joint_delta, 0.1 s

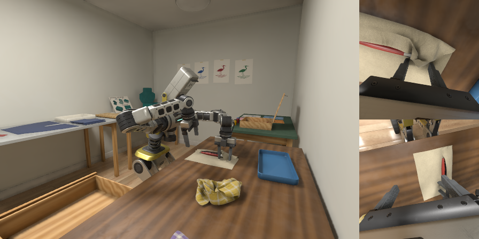R joints 139 75 -110 128 -56 89 -124, 305 -229 941, 6 29 -96, 1 96 29, 110. L joints 93 -6 -87 66 92 -93 -19, 451 -97 815, 0 -1 -100, 100 -1 0, 49. Torso joints 239. Base. Camera 669 -1086 1203, -45 88 -17, 89 46 0

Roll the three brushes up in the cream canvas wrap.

R500500500500500500500501 L500500500500500500500493
